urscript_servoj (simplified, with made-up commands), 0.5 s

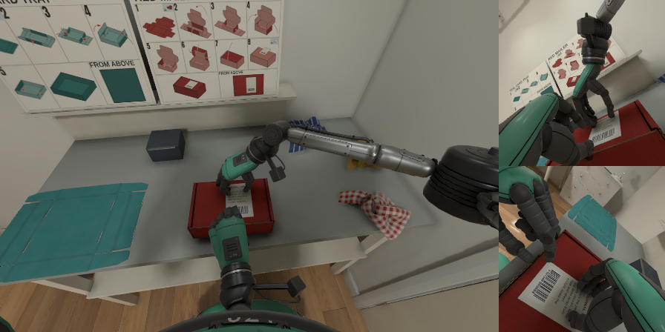R joints 71 29 -86 91 95 -54 -44, 428 36 889, 1 0 -100, -12 99 0, 36, tips 15 22 124, 21 73 125, 4 73 125, -12 73 122, -27 75 109. L joints -14 20 -59 122 -87 -73 87, 329 34 908, 73 9 -68, -65 -22 -73, 10, tips 15 -29 124, 16 -64 125, 7 -44 74, -10 -40 66, -21 -39 60. Torso joints 309. Base. Head 0 45. Camera 105 -1 1363, 66 0 -75, 0 -100 0
right: servoj([1.2454, 0.5094, -1.5005, 1.5814, 1.6624, -0.9498, -0.7742])
right: rq_move(160)
right: set_thumb([0.015, 0.022, 0.124])
right: set_index([0.021, 0.073, 0.125])
right: set_middle([0.004, 0.073, 0.125])
right: set_ring([-0.012, 0.073, 0.122])
right: set_little([-0.027, 0.075, 0.109])
left: servoj([-0.2382, 0.3492, -1.0349, 2.1317, -1.5105, -1.2824, 1.5180])
left: rq_move(229)
left: set_thumb([0.015, -0.029, 0.124])
left: set_index([0.016, -0.064, 0.125])
left: set_middle([0.007, -0.044, 0.074])
left: set_ring([-0.010, -0.040, 0.066])
left: set_little([-0.021, -0.039, 0.060])
set_torso([0.309])
set_base([0.000, 0.000, 0.0000])
set_head([0.0006, 0.7870])

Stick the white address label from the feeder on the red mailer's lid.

right: servoj([1.2669, 0.5508, -1.5037, 1.6854, 1.6218, -0.9642, -0.6747])
right: rq_move(159)
right: set_thumb([0.015, 0.021, 0.124])
right: set_middle([0.004, 0.072, 0.125])
left: servoj([-0.4024, 1.0127, -0.8712, 2.3761, -1.5789, -1.2306, 1.8873])
left: rq_move(149)
left: set_thumb([0.015, -0.009, 0.124])
left: set_index([0.016, -0.085, 0.125])
left: set_middle([0.007, -0.043, 0.074])
left: set_little([-0.022, -0.039, 0.059])
set_base([0.000, 0.000, -0.0001])
